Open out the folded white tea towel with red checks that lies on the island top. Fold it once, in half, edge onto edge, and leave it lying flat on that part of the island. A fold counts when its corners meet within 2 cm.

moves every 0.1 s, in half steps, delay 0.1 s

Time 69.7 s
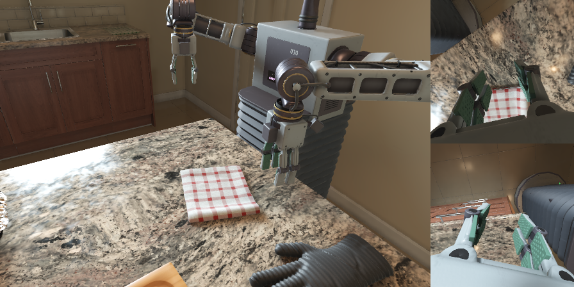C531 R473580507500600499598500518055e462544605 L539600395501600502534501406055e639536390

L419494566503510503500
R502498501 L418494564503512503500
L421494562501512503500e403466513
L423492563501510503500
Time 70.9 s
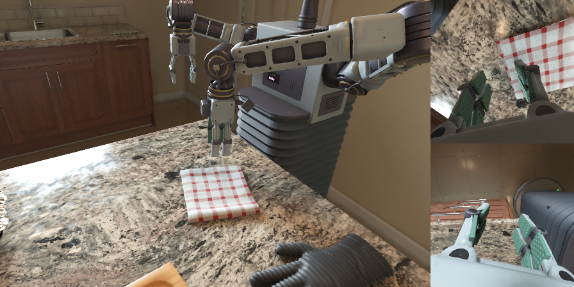C531 R473581509500600500597500523055e463544607 L504599422499600504518504402055e600517396

hold
R501496503 L504494501
R503494503
hold
hold
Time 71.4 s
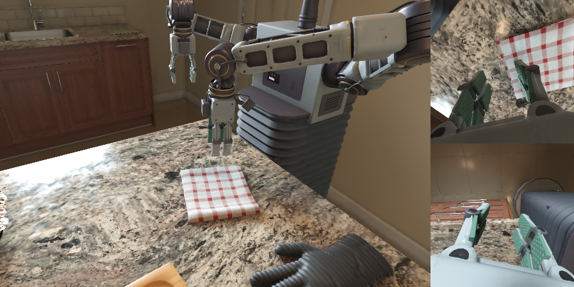C531 R473580509500600500597500523055e463544607 L504599422499600504518504402055e601517396

R502498501
hold
L501500498
L497506495
L494518487500502500500
L486532479
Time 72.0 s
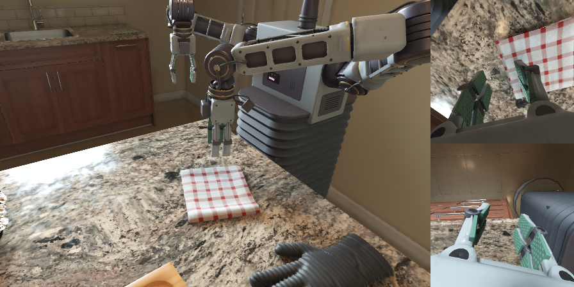C531 R473580509500600500597500523055e463544607 L504599421499600504518504402055e600517396

L484540478
L487542481
L492536487
L497528495
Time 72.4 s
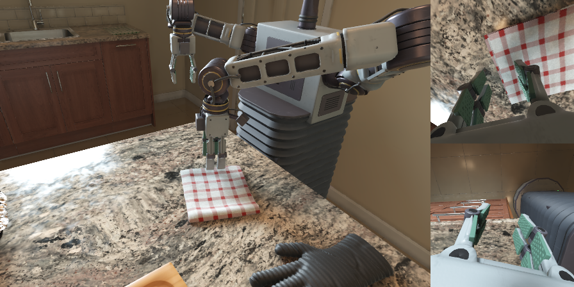C531 R472580509500600500597500523055e463544607 L501608417500600504517504402055e596520395

L500518500
L502510501
L502504501
hold
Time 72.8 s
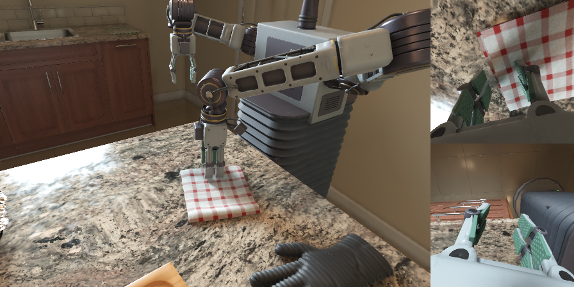C531 R473580509500600500597500523055e463544607 L500613416500600504517504402055e595522394

hold
hold
L502500501
L502502501
L502502501
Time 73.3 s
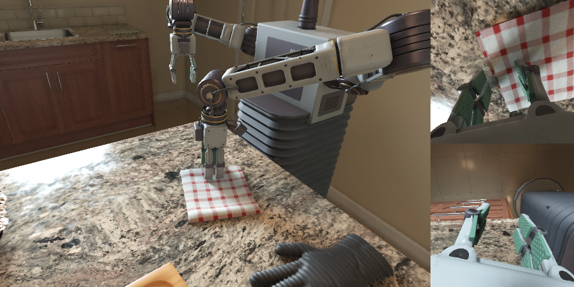C531 R473580509500600500597500523055e463544607 L500614416499600504517504402055e595522394

hold
hold
L500500513500498500500
L499500529500494500500
L495498553500486500500
